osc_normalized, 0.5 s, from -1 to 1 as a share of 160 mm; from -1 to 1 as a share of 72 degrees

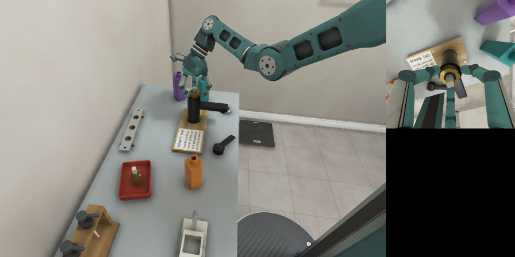R 592 -5 170, 0 -1 -100, -24 -97 1, 50, tips 0 -33 152, 28 16 152, -29 17 152. Base. Camera 90 520 713, 48 -50 -72, -71 -71 1

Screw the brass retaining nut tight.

[0.001, 0.004, 0.004, 0.000, -0.002, 0.174, 0.70, 0.000, 0.061, -0.023, -0.072, -0.040, -0.028, 0.073, -0.041, -0.028, 0.000, 0.000, 0.000]
